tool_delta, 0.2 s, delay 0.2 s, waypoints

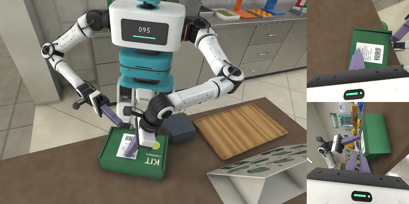R -108 592 516, 73 10 -68, 3 98 17, 14. L -54 607 382, -39 92 -5, -12 1 99, 0. Base. Camera 1502, 4 67 74, 100 -6 0

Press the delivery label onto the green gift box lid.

R547464412501499500521 L495525495500500500501 B500500500
